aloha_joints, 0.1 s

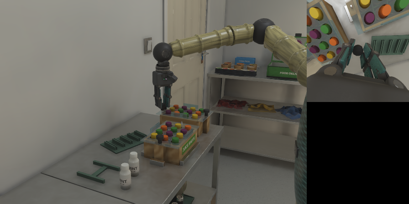R joints 127 59 51 103 -74 -79 -97, 722 -400 982, 1 0 -100, 72 69 1, 27. Torso joints 586. Base. Camera 316 845 1399, 33 -90 -30, -94 -34 -1
[2.210, 1.029, 0.885, 1.801, -1.291, -1.383, -1.695, 0.24, 0.586, 0.000, 0.000, 0.000]

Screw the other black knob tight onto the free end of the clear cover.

[2.208, 1.055, 0.908, 1.845, -1.306, -1.401, -1.831, 0.17, 0.587, 0.000, 0.000, 0.000]
